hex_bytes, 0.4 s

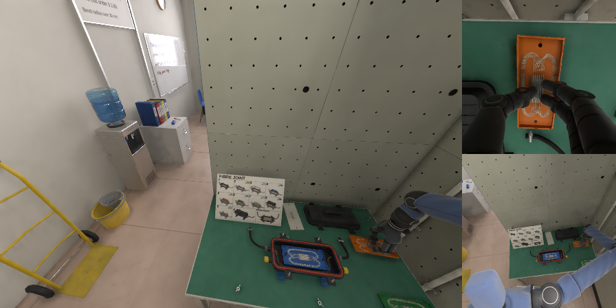R 774 883 403, 1 100 -1, -18 0 -98, 5, tips 0 -14 175, 15 13 177, -15 13 177. Base. Camera 930, 0 57 82, 100 1 0

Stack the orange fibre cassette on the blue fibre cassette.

5DB8D54ED8118007E5FFF80081A7E78007D97F38007E67F3800800800
